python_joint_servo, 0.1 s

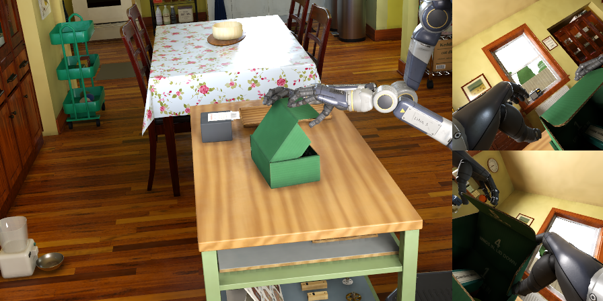R joints 14 22 -12 70 105 -46 -96, 636 -83 154, 65 59 -47, 34 32 88, 90, tips 16 -4 124, 23 101 125, 7 101 126, -10 40 67, -21 39 60. L joints 58 19 -68 113 15 -34 5, 570 133 231, 72 -21 -66, -64 17 -75, 72, tips 15 -4 125, 21 -90 125, 4 -91 126, -13 -91 121, -27 -88 109. Torso joints 667. Base. Camera 778 1797 866, 1 -91 -40, -100 2 -7
right.servo_j([0.251, 0.388, -0.209, 1.224, 1.837, -0.801, -1.684])
right.gripper.move(0.090)
right.move_thumb(0.016, -0.004, 0.124)
right.move_index(0.023, 0.101, 0.125)
right.move_middle(0.007, 0.101, 0.126)
right.move_ring(-0.010, 0.040, 0.067)
right.move_little(-0.021, 0.039, 0.060)
left.servo_j([1.016, 0.334, -1.179, 1.976, 0.269, -0.585, 0.081])
left.gripper.move(0.072)
left.move_thumb(0.015, -0.004, 0.125)
left.move_index(0.021, -0.090, 0.125)
left.move_middle(0.004, -0.091, 0.126)
left.move_ring(-0.013, -0.091, 0.121)
left.move_little(-0.027, -0.088, 0.109)
torso.move(0.667)
base.move(0.000, 0.000, 0.000)

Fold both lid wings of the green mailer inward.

right.servo_j([0.241, 0.389, -0.200, 1.194, 1.860, -0.806, -1.722])
right.move_thumb(0.017, -0.003, 0.125)
right.move_index(0.024, 0.100, 0.126)
right.move_middle(0.006, 0.101, 0.125)
right.move_ring(-0.011, 0.040, 0.066)
right.move_little(-0.021, 0.038, 0.060)
left.servo_j([0.719, 0.413, -1.001, 2.066, -0.036, -0.952, 0.472])
left.move_thumb(0.015, -0.003, 0.125)
left.move_ring(-0.013, -0.091, 0.122)
left.move_little(-0.028, -0.092, 0.108)
